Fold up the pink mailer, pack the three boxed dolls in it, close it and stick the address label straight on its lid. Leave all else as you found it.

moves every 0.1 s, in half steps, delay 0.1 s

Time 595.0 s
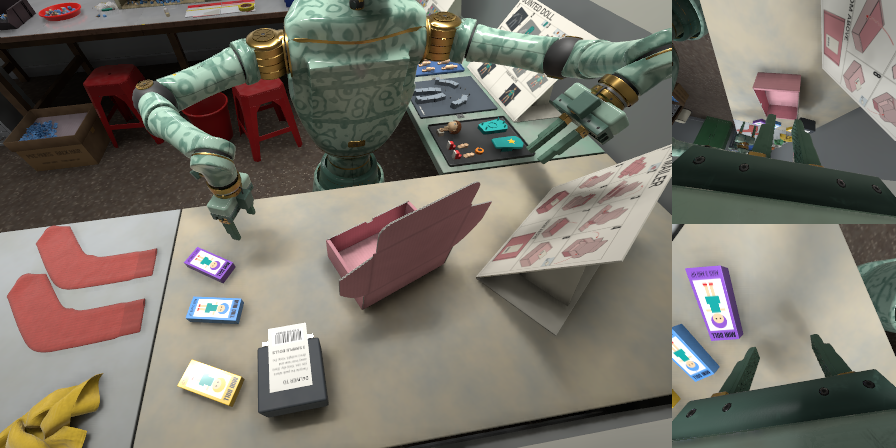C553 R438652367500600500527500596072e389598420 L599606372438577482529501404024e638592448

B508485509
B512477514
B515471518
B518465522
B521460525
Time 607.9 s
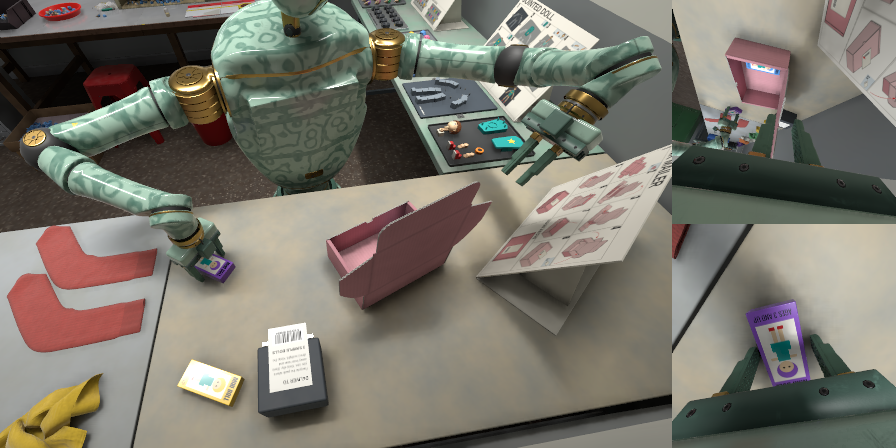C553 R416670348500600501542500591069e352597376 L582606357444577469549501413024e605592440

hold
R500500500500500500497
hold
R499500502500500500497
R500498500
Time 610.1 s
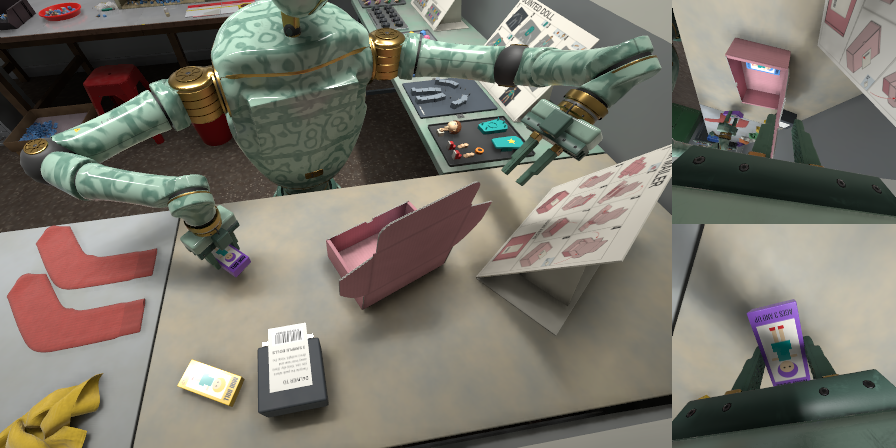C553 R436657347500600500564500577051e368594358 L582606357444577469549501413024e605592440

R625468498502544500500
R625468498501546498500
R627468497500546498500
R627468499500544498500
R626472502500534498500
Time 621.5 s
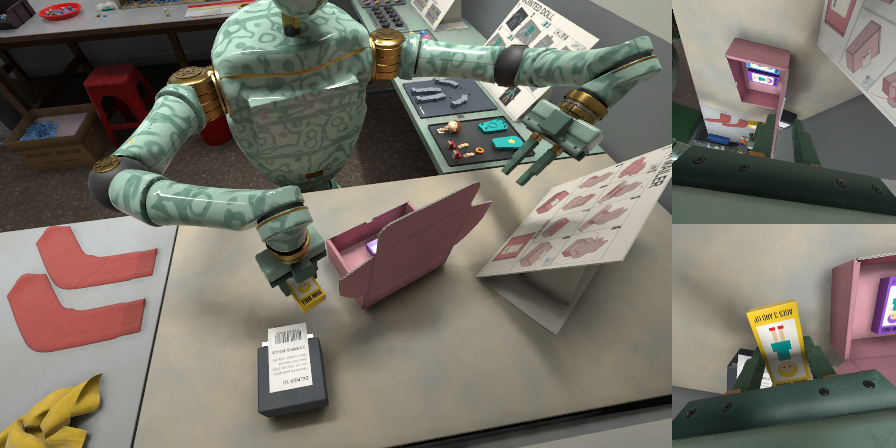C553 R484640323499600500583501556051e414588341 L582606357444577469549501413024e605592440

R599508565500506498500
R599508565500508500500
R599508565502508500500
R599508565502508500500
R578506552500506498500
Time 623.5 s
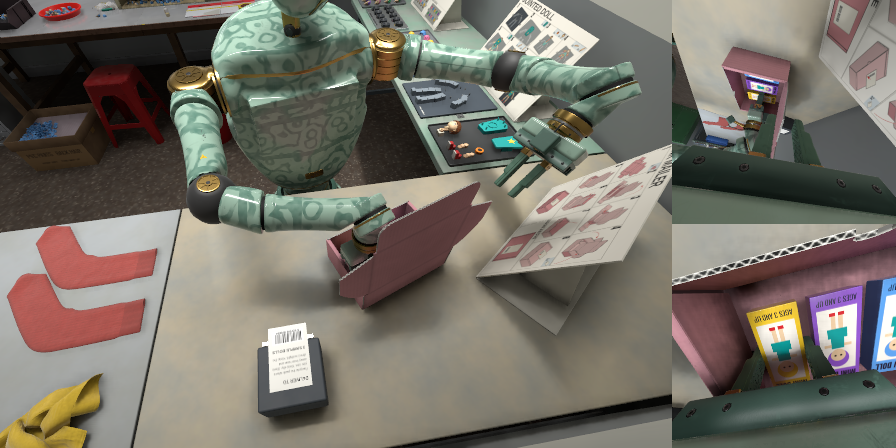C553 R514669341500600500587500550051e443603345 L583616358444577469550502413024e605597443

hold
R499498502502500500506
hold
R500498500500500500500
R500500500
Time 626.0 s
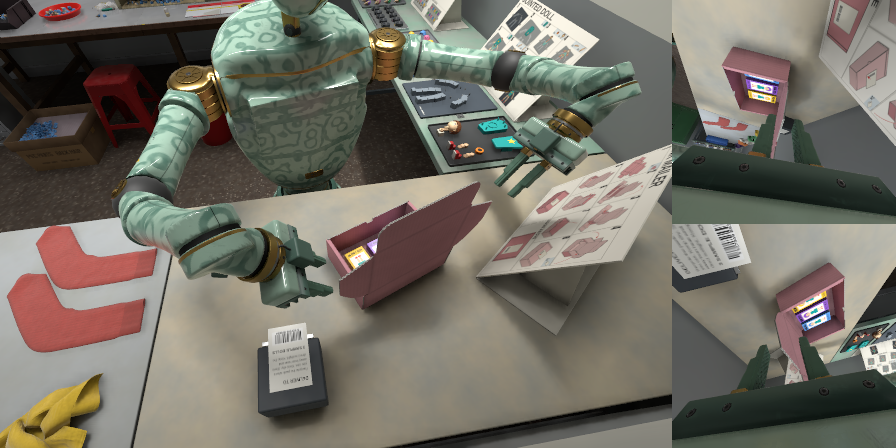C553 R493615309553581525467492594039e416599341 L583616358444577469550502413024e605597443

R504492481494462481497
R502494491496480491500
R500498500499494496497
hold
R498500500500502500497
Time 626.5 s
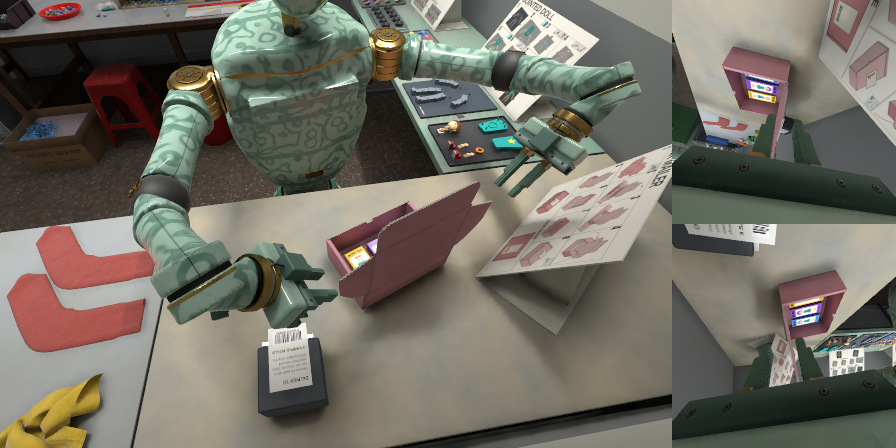C553 R494615307555576534450498586033e421598341 L583616358444577469550502413024e605597443

hold
R499498502498500500497
L499498504
R500498500500500500497 L499498506
R500500500
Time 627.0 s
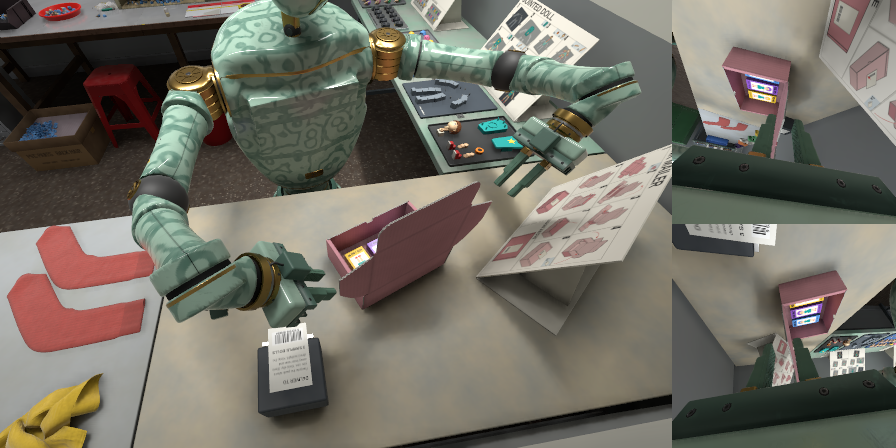C553 R494614306555576533450499587024e421598341 L583616359444577469550502413024e606597443

hold
hold
R513514513500502500500 L483514490500502500500
R529530526 L466532477
R540542530500502502500 L457544473
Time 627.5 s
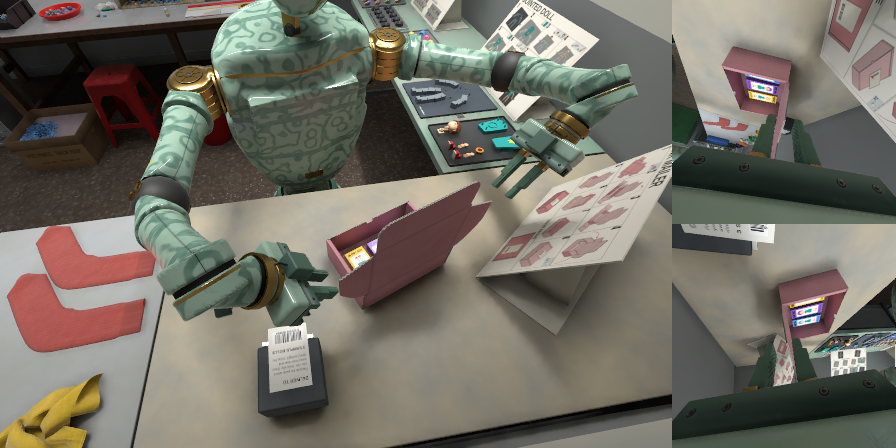C553 R497618309555577533451499587024e421601341 L580619357443577470549502413024e605598442

R542544529 L455544475498500500500
R542542529 L456542477
R540540530500504498484 L456540479500496500483
R522526524500528500500 L468526493500474500500
R503508522500552500500 L479510507500448500500
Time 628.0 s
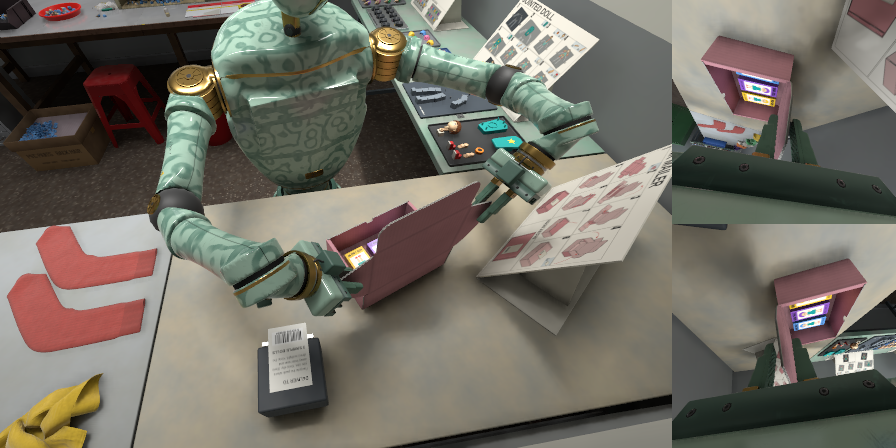C553 R507629315557577528458498591006e422610342 L569630351445577466555502416004e604604440

R493496522500566500500 L486498518500434498500
R495496522500568500497 L483496516500430500500
R498498519500568500500e458510506 L484498510500432500500
R500498518500568502505e474504504 L485500508500432500500
R503498520502566501500 L483498508500432500500
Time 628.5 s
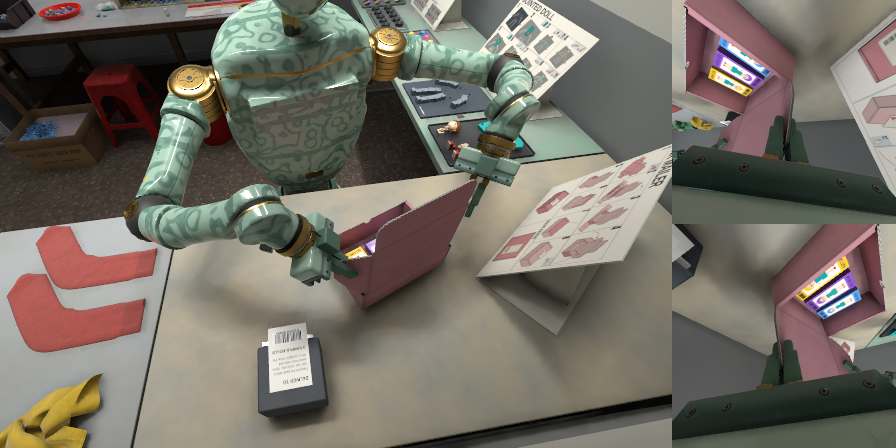C553 R506628320562577490517499599006e408615344 L565629354475577442592501462005e607601451

R506500519502566501500 L483500506500432500500
R508500519500568500500 L482500502500430500500
R510500518500570500497 L484500500500430500500
R512500516500568502500 L483498498500430500500
R509498512500560502519 L485498499502440500517
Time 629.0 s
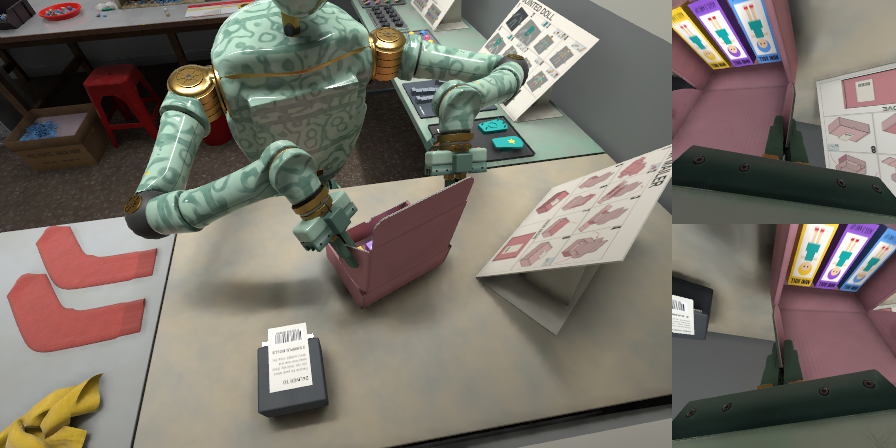C553 R508628325545578456570500572003e415608342 L560629355513577438598501522004e604599438

R492500508502514500500 L498498511502486500500
R470498505501464498500 L512500526502534500500
R452498505501436498500 L522500542500562500500
R445496502501430498500 L525498547500570500500
R444498499500432500500 L529498547500570500500
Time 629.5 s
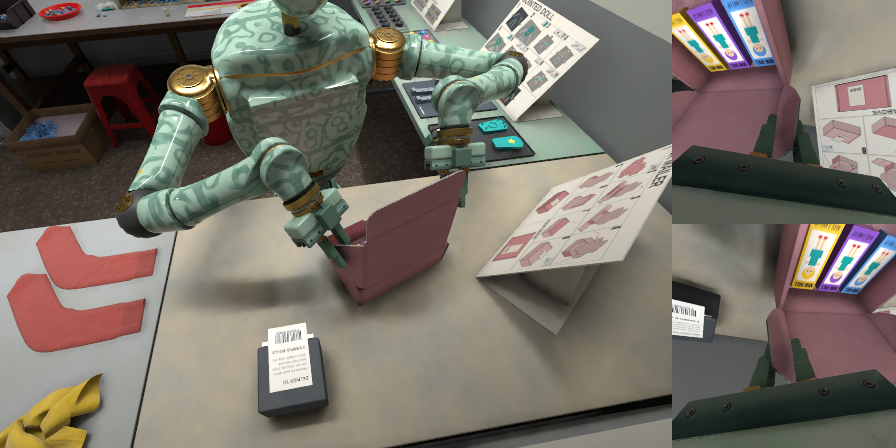C553 R500628326555578469550499587022e402611344 L563629362498578437600501498022e607599453

R448498489500432500500e439522520 L536498539500570500500
R456500471500430500500 L546500522498570500500
R468500452500430498538 L556500503498570500538
R486500440500430498500 L561498480498570500500
R502500436500432498500 L553498465500568500500
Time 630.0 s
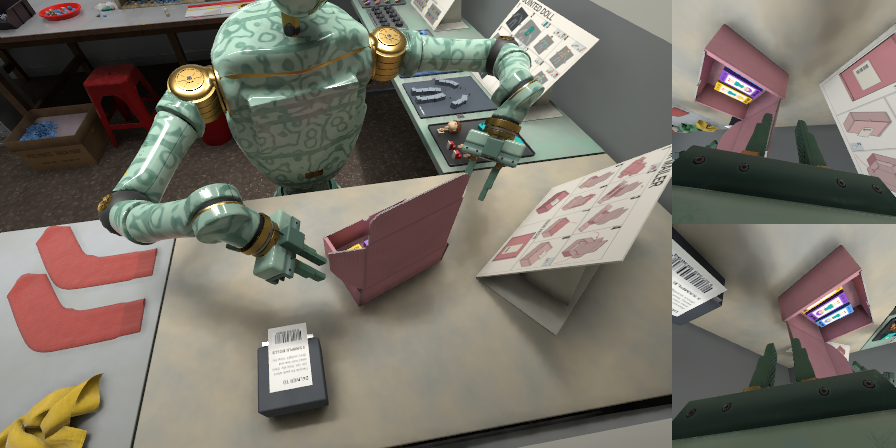C553 R490628317563577507491498600052e397613346 L576629366461577449581501441060e608599464

R521498440500438498500 L540496452498562500500e493508401
R537498446500446498500 L526496443498556500500
R546498469498458500500 L503496444498542499500
R553500500498478500500 L473500455500522498500
R551502527499494496500 L450500471499506502500
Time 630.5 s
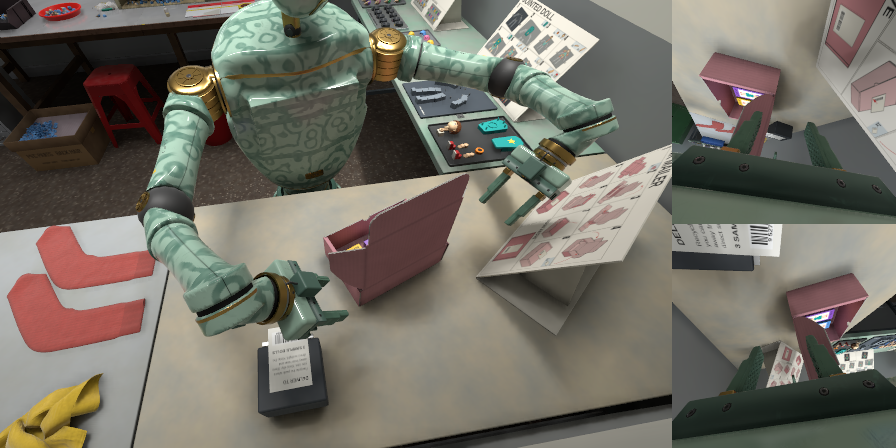C553 R500628307555576533451498587060e423605342 L580629352443576469549502413060e604601440

R543500543505502487500 L440500487493500512500
R535500545512502479500 L441500493487498522500
R533498546516502474500 L443500495484498528500
R538498547516500472497 L440498491482500531500
R547496544516500470500 L436498482484500530500
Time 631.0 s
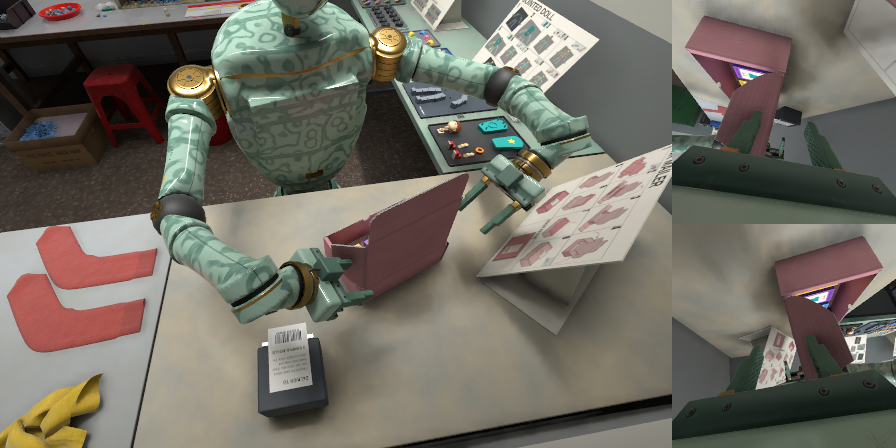C553 R510628318568561540451498587057e422616344 L565629349430561462549501413060e604608442

R559498540516502472493 L436498472484500528490
R565502532516502474500 L438500461485500526500
R554504522512500481472 L453502466488498519460
R528502516506500488500 L475502481494498510460
R507498513 L490500494499498502488
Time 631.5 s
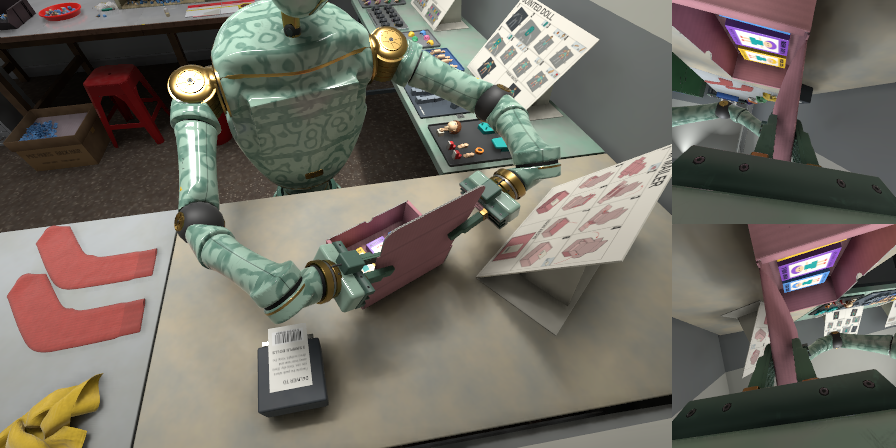C553 R523629325578543546450498587023e428624347 L553630342421542456549501413010e600616437

R496498511 L496498501500500500497
R496498509500500500497 L496498501
R497500507500500500509
hold
R500498502
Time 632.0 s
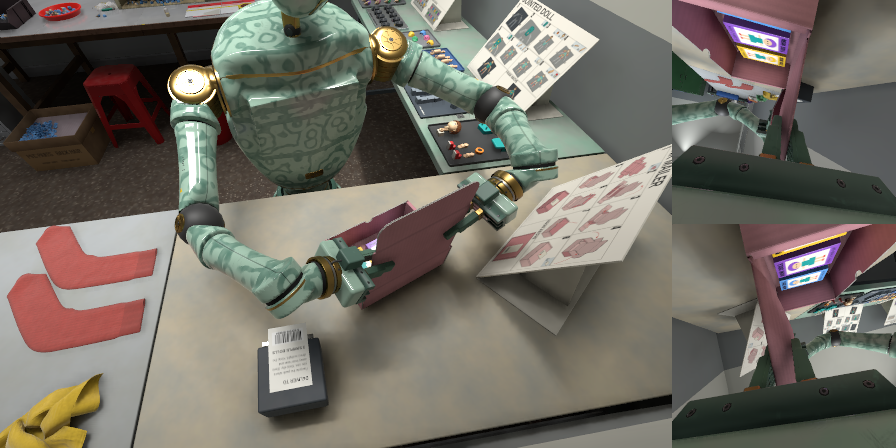C553 R522629327579542545451498587022e426626348 L552630342421542456549501413009e600616437

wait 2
L516492523501500498531
L533486544503500495500
L549480550504498493500e523468546
L557476544506498488500
L560470539507500486500
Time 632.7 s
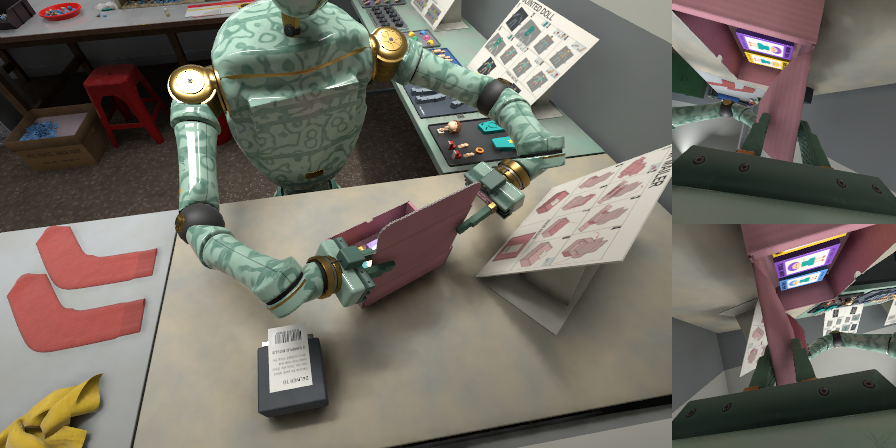C553 R522628327579542545451498587022e427626348 L559627350423546457549501413040e604611445

L561464533509502486518
L566450511504500491500
L569436486499500496500
L555428465498500499500
L529426450499500494500
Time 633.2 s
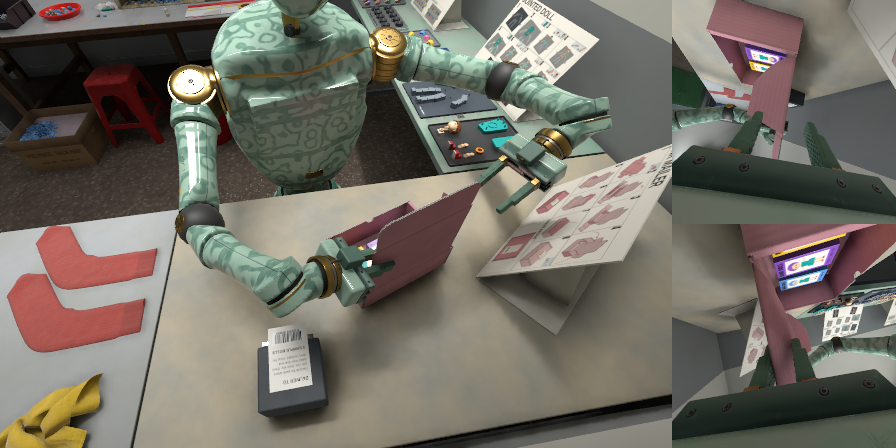C553 R522628327579542545451498587022e426626348 L577614352426554459549500413058e605603442

L486434442502500489500
L450442436503500487500
L429450434503500487500
L425454435503498487500e464452432
L419464441502498489500e463458439
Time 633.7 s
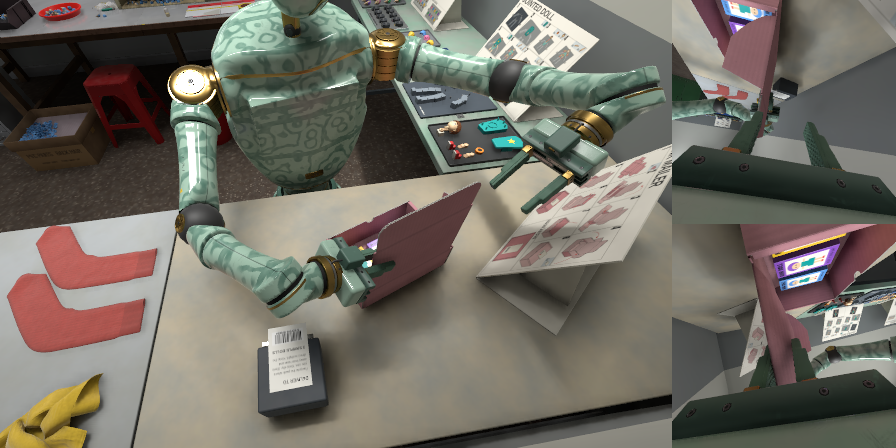C553 R522628327579542545451498587022e427626348 L569599336431561461548498413058e597592422

L411474445
L406488448499500496500
R500500500500500500490 L402496451
R501500496500500500490 L401500455
R504500493500500502493 L405500462
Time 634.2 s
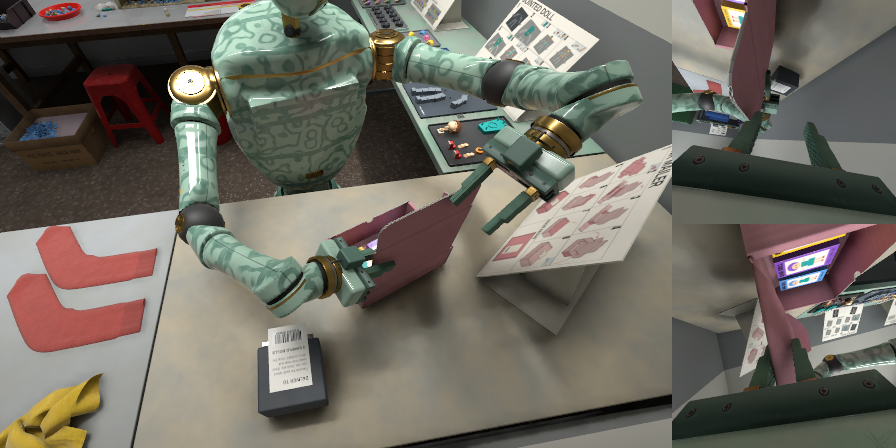C553 R522629327579542545451498587013e427625348 L546595322434565461548496413058e586588408

R503498493 L425502497501498498500
L453508536506498492500
L470518556508500490500
L469534554509500488500
R501498498502502500497 L473552543511500487500
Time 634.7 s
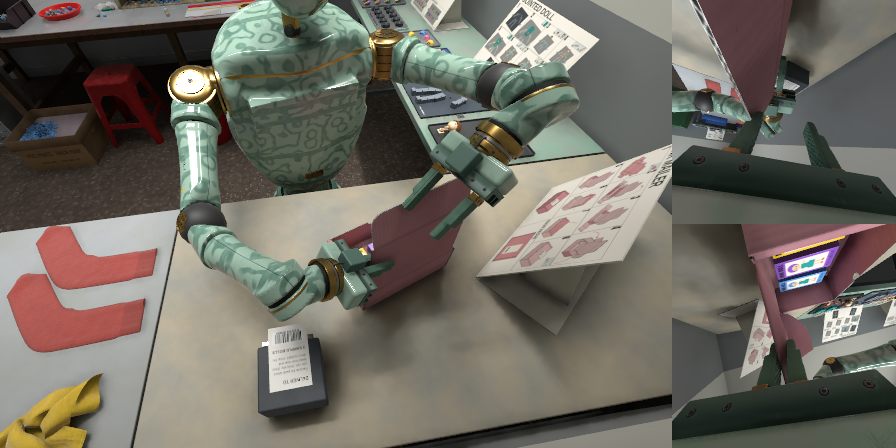C553 R523629326578543546450498587010e428624347 L530597326438569463549497413057e587587409

L481564533513500485500e508504508
L487572522514500482500e500502500
L493570512514500480500
L497546505509502486500
R496496499502502500531 L499520502
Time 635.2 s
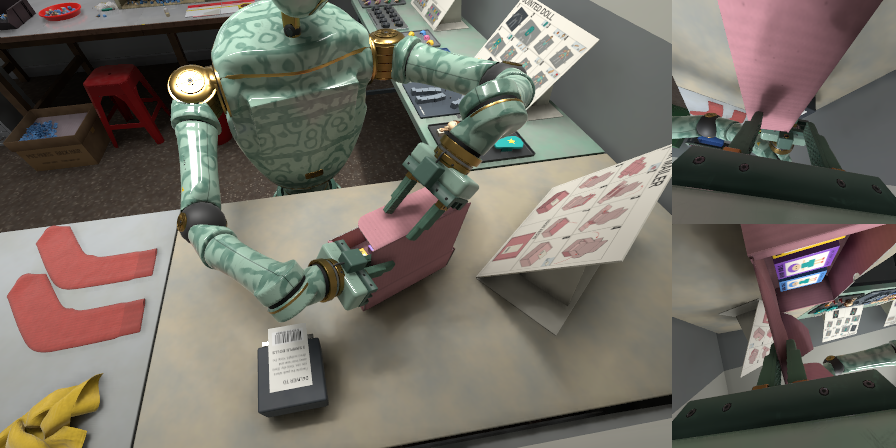C553 R523629326578543545450499587009e428624347 L526612332449581471549500413057e587588409

R472492496500502502500
R445486494497502507500
R433478485496500509500
R434474474494500512500
R437470469493498514500
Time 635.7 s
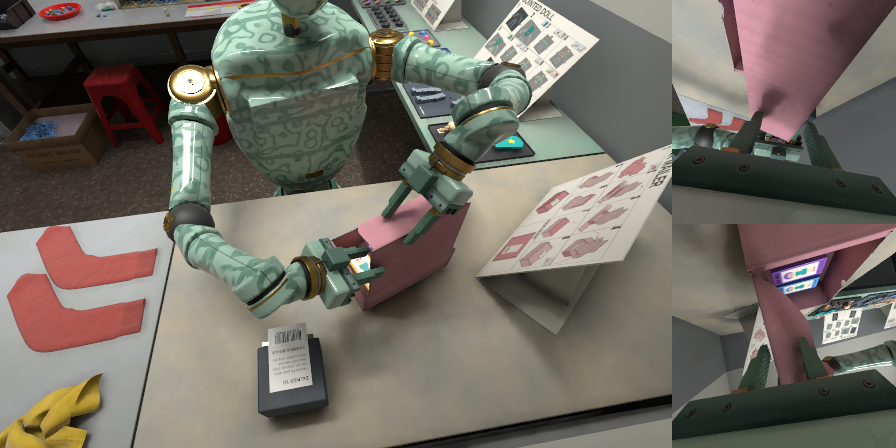C553 R512625323577547544451498587040e419621346 L526613333450582472549500413058e587588409

R439474475490498517540
R451516511482498529540
R462562548477500540540
R467588569472500548511
R471590568472500548500
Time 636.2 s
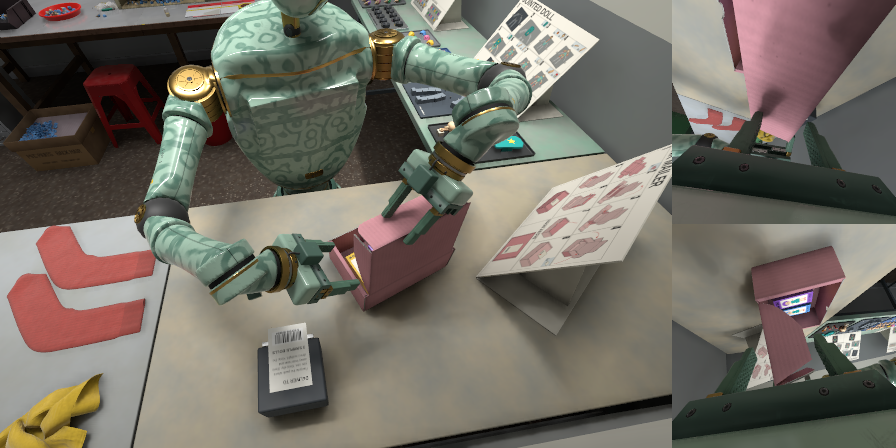C553 R499630325562570535452499587090e409617345 L526613333450582472549500413058e587588409

R492592561478498536500
R513586548487498522500
R517562529494498512500
R507536511
R500520502500500500500
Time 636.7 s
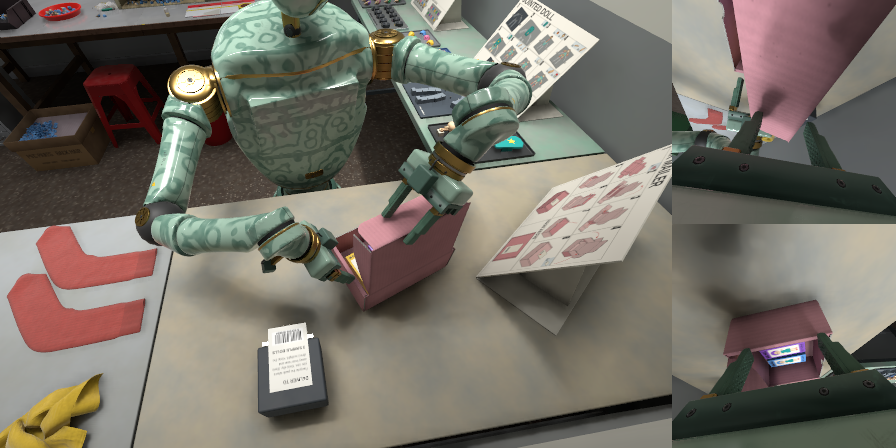C553 R499650337543587524451500587090e409622346 L526613333450582472549500413058e587588409

R498518500
R500510500
hold
hold
R500510500 L492514518488500494500
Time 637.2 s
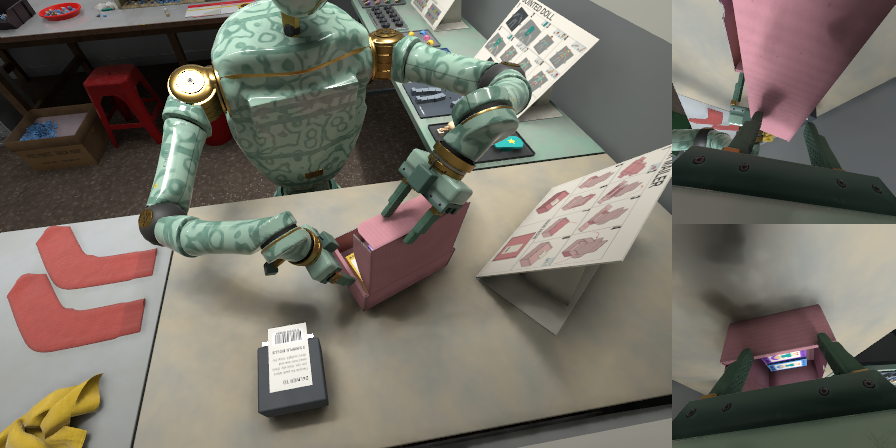C553 R499652337544586524451501587090e409623347 L526613333450582472549500413058e587588409

R500512500 L482528537476500487500
L476536549472500484500
L477540544474500484500
L479544542474500485500
L480550539474500485500
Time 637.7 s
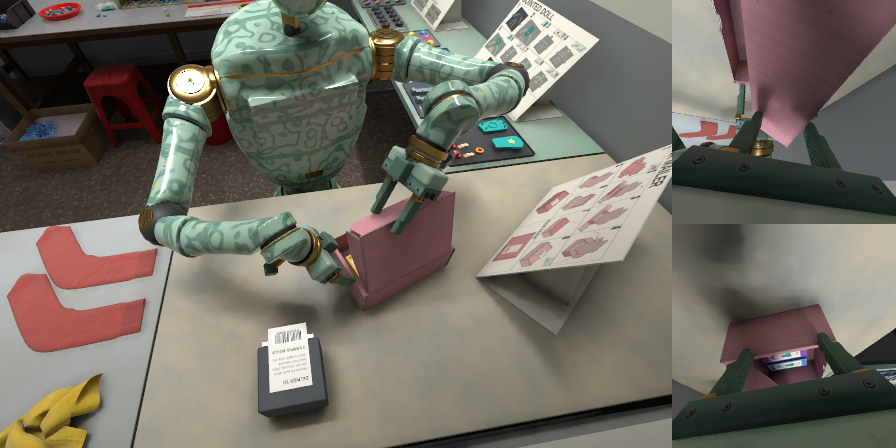C553 R499652337545586524451501587090e409624347 L521620342459580456548477415058e593593417

L483554535476500485500
L484560530478500485500
L487562525478500487500
L488564521479500488500
L491568516484500491500
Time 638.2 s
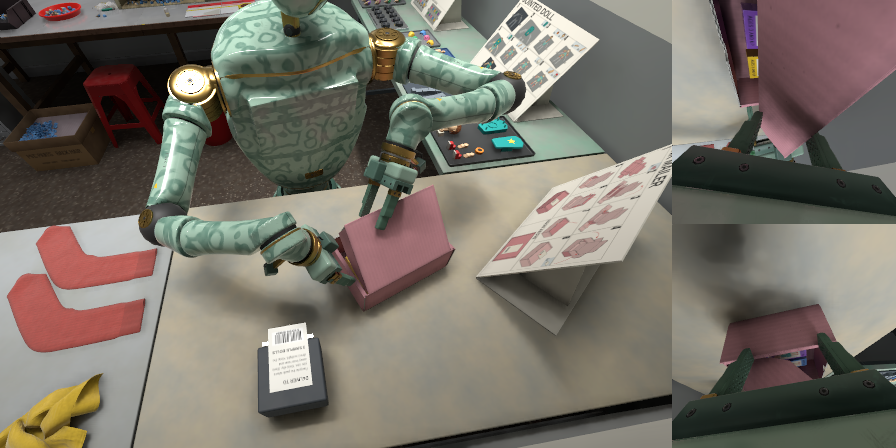C553 R499652337545586524451501587090e409624347 L516633351468573439543454422058e595603421

L494564512488500493500
L499546504
hold
hold
hold
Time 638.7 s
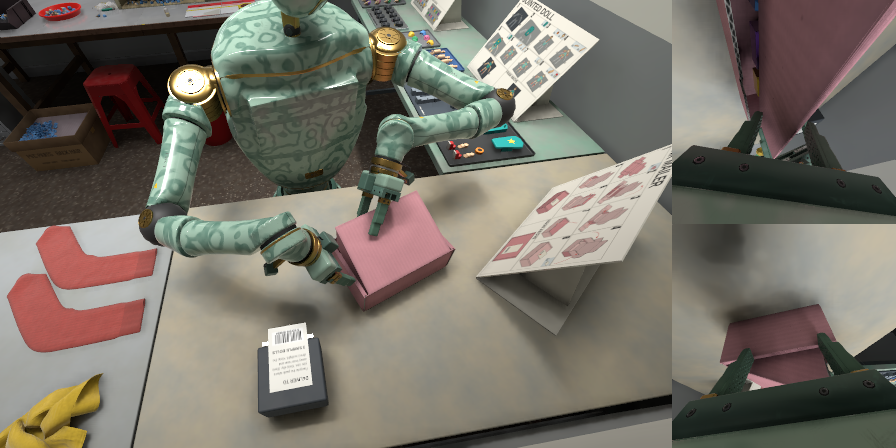C553 R499652337545586524451501587089e409624347 L514643354470569434541447426058e595610422

L502510500523500511500
L499514504542500521505
L494514512542500521500
L490514519530500516515
L490518519521500510500
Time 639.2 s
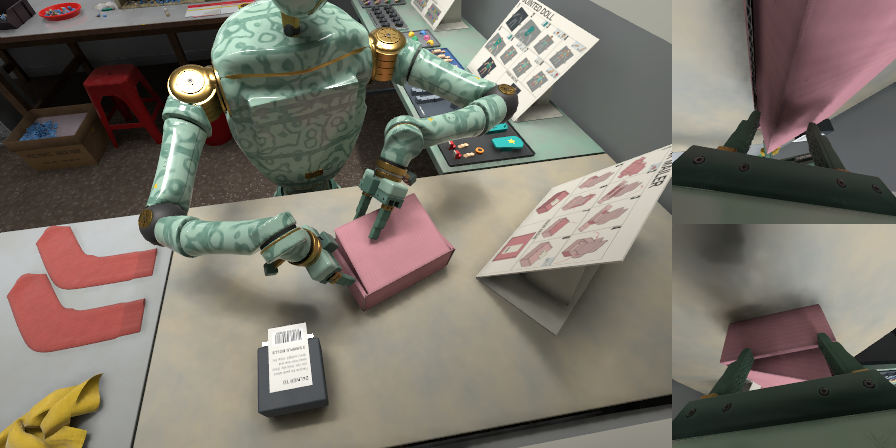C553 R499652337545586524451501587089e409624347 L513645356461578451546470416076e595607422

L491520516514500507500
L494524512512500506500
L497526507509500504500
L500526500
L500522500502500501503
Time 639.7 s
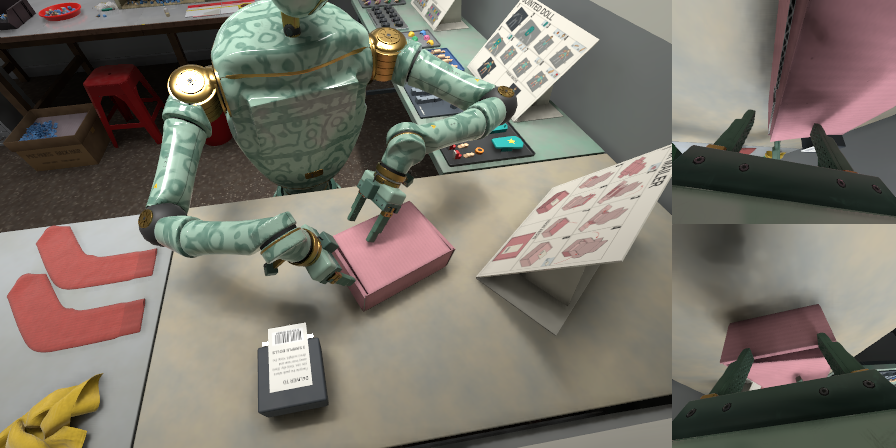C553 R499652337545586524451501587089e409624347 L512651359457580459547482414078e595609422

L500512500
hold
hold
L501502498
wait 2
R497484495 L500476502
R493458489 L499450504
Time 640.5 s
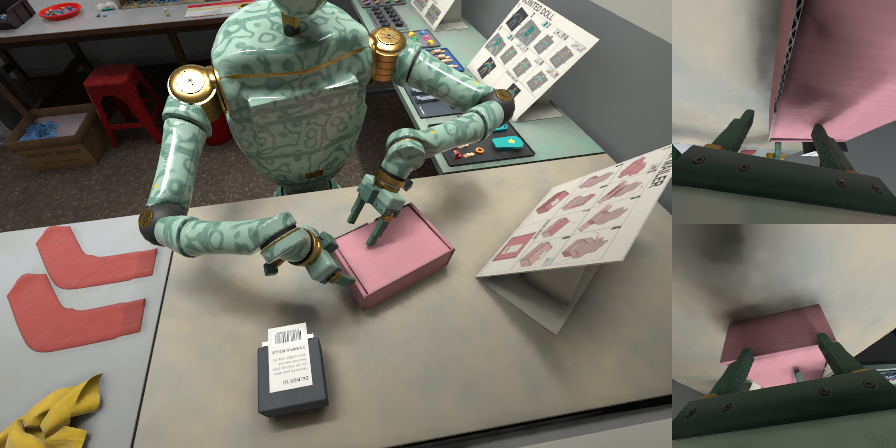C553 R499652337544586524451501587090e409623347 L512653359457580459547482414081e595609422

R493434487 L497432505
R491434486496502501500 L501436504501500498500
R481456463476512502500 L530456477509498494500
R471484439455522502500 L560480449516498488500
R464494426445528501500 L577492435519498483500
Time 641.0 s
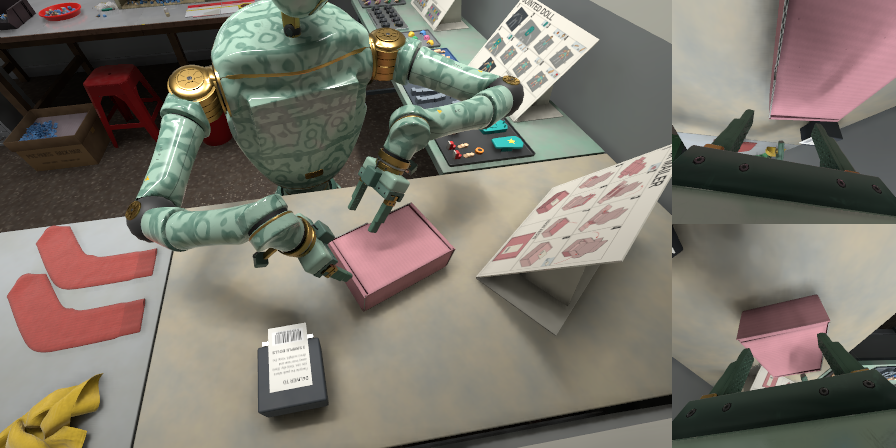C553 R496639331544589512456509589090e405615344 L515639356459583462548484414081e595599420

R464494424441528501460 L581494432521498483460
R462492425441528501460 L581494434521496483460
R462492425441528503460e474518512 L581494434519496483460
R460490425441528501479 L581494434518496481460
R460488427441528501500 L581492432518498481468
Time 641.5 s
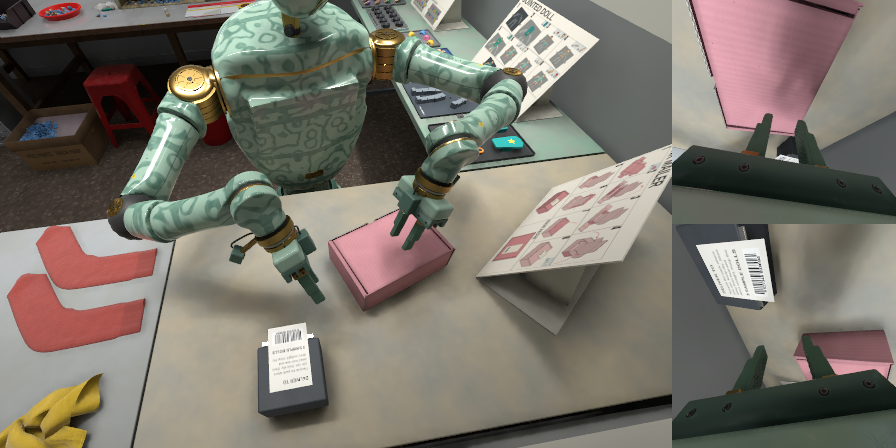C553 R486637311539581456477554581031e397617347 L536638339472594478548494413017e589592411

R459486427441528501500 L581492432520496481500
R459484427441530501500 L578494437519496483500
R457484430441530501500 L550496460512498489500
R461484437445528502500
R475488463464516502500 L504500499
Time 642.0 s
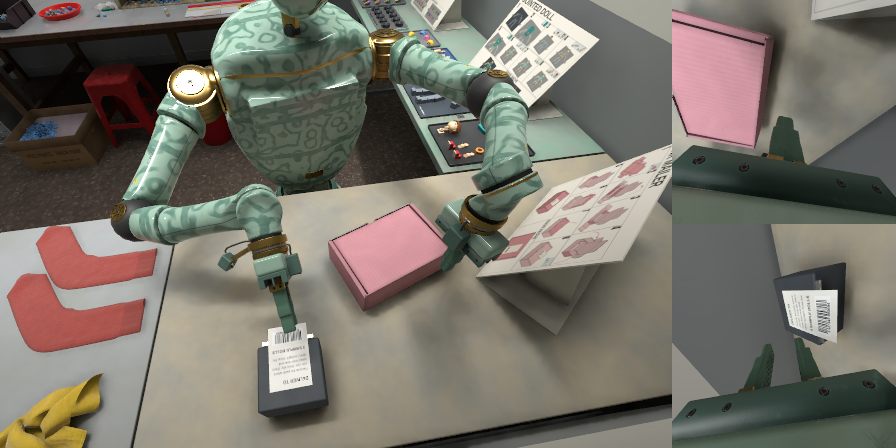C553 R475633292521547414492588546030e394624350 L553636326483598492549501413000e577588400

hold
hold
R500502500500502500500
hold
hold
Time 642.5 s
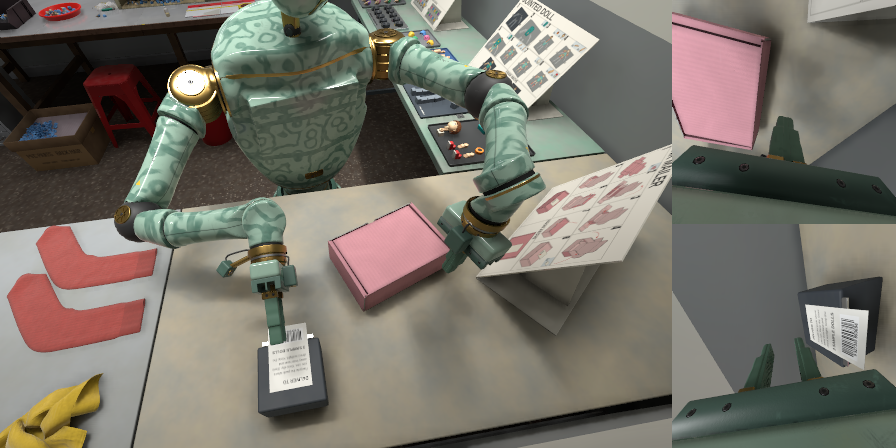C553 R473633289516537409494593537030e394625351 L553636326484598492549500413000e577588401

hold
hold
R499500502
hold
R498500500
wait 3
B496501500
B484505499
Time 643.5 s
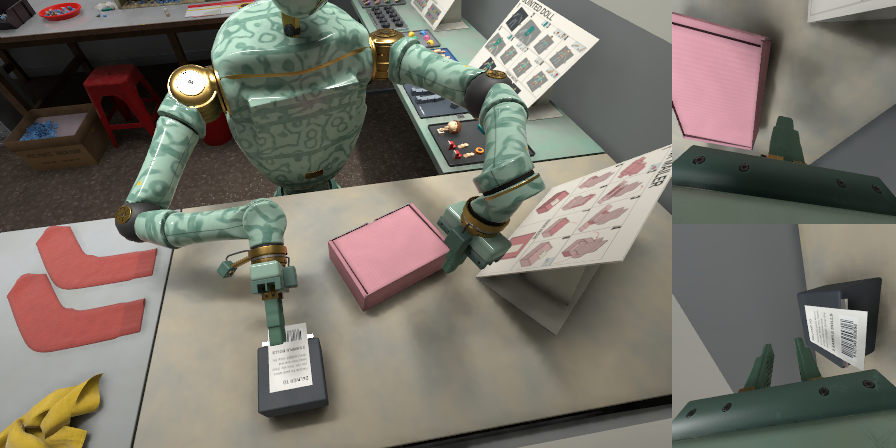C553 R473633289516538409494593537030e394625351 L553637326484598492549501413000e577588401

B469509498
B457513497
B453516495
B459514496
B473508500
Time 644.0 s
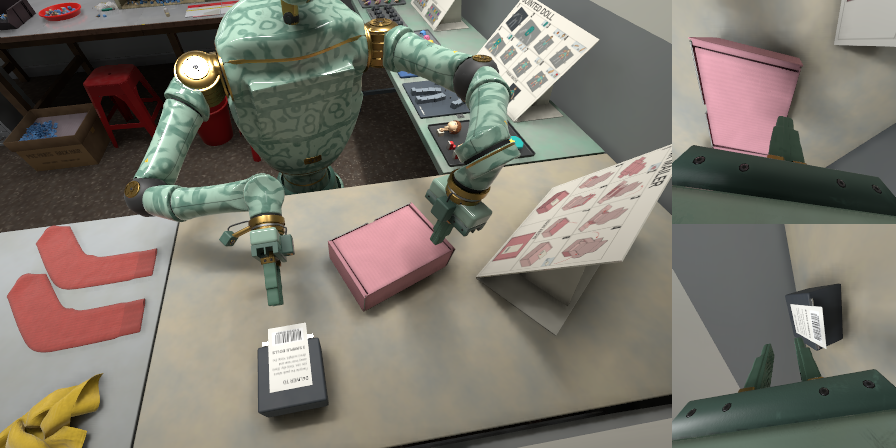C553 R470632311515537408494593537030e391625372 L551636346484598492548500412000e575588421

B489502501
R499504494
hold
hold
hold
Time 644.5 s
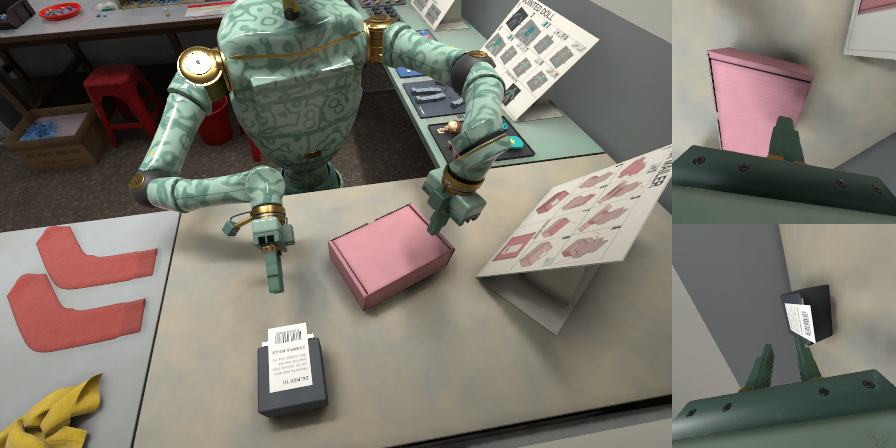C553 R470633313516537409494593537030e391625375 L550636349484598492548500413000e575588423

hold
hold
R502524491489500498500
R505550485479500497500
R504566481474500496500
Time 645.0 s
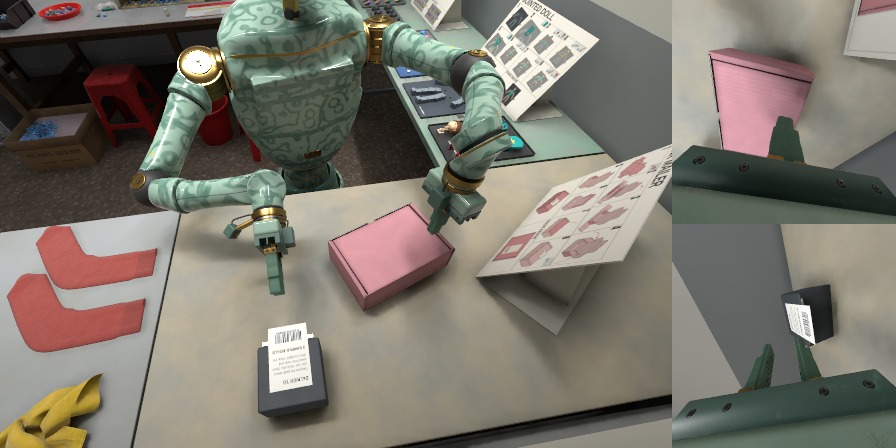C553 R470638311516531406495595530030e391628376 L550636349484598492549500413000e575588423

R503564479472500494500
R506558472468500493500
R507550468466500496500e523526509
R507530468477500497500
R505510470
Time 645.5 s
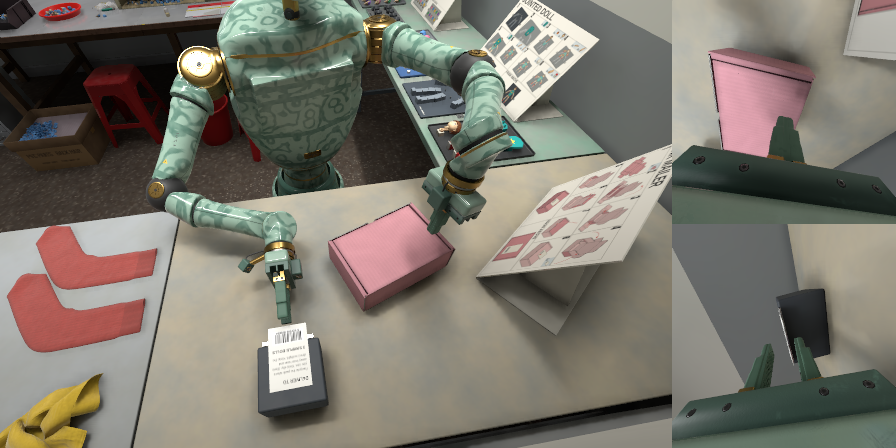C553 R472651303517506402499600506030e395635379 L550636349484598492549500413000e575588424

R503498477
R501498487
R501498496
hold
hold
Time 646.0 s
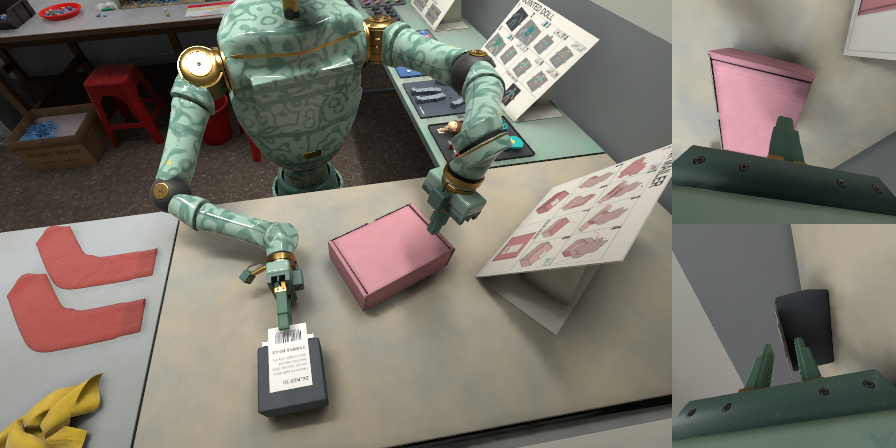C553 R472652300517505402499600505030e396634379 L550636349484598492549500413000e575588424

R500498500500500500470
hold
hold
hold
hold
R500496502
